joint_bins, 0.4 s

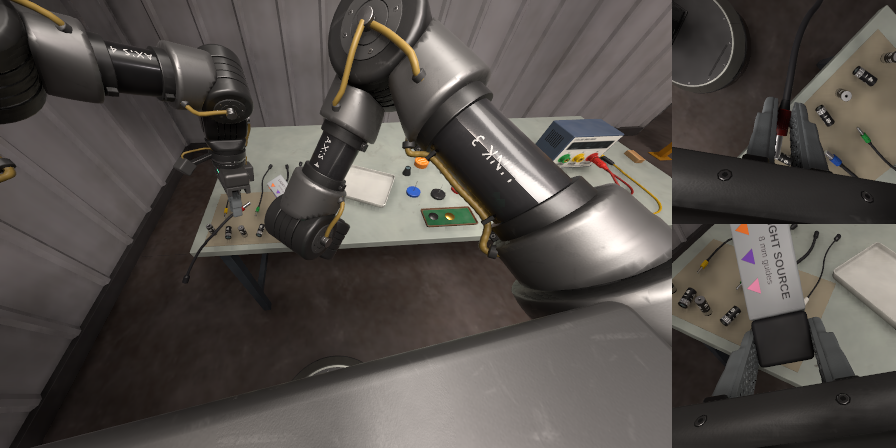R joints 113 -16 -131 124 -72 -52 -154, 521 2 198, 80 22 -56, 40 -89 23, 44. L joints 116 3 -127 84 -74 37 93, 530 148 230, -19 20 -96, 92 38 -10, 13. Torso joints 755. Camera 123 -15 642, 60 -13 -79, -21 -98 0

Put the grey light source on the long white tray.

127 134 129 134 140 113 97 78 128 112 117 106 137 149 141 0 129
